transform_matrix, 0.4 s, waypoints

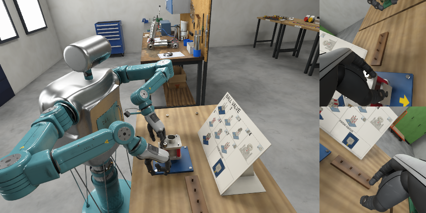R 499 -266 188, 0 0 -100, 97 26 0, 16, tips 15 25 124, 15 69 125, 6 43 74. L 421 -61 146, 0 0 -100, -91 41 0, 18, tips 15 -25 124, 16 -72 126, 6 -44 74. Base. Camera 675 -712 740, -29 81 -51, 95 31 -5
right matrix: -0.262 0.965 0.002 0.499 0.965 0.262 0.003 -0.266 0.002 0.002 -1.000 0.188; gripper: 0.016; thumb: 0.015 0.025 0.124; index: 0.015 0.069 0.125; middle: 0.006 0.043 0.074
left matrix: -0.407 -0.913 0.000 0.421 -0.913 0.407 -0.002 -0.061 0.001 -0.001 -1.000 0.146; gripper: 0.018; thumb: 0.015 -0.025 0.124; index: 0.016 -0.072 0.126; middle: 0.006 -0.044 0.074
base: 0.000 0.000 0.000

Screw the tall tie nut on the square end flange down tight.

right matrix: -0.261 0.965 0.002 0.499 0.965 0.261 0.001 -0.265 0.001 0.002 -1.000 0.188; thumb: 0.015 0.025 0.125; index: 0.015 0.068 0.125
left matrix: -0.403 -0.915 -0.002 0.456 -0.915 0.403 0.001 -0.046 0.000 0.002 -1.000 0.146; gripper: 0.017; index: 0.015 -0.069 0.125; middle: 0.006 -0.044 0.073
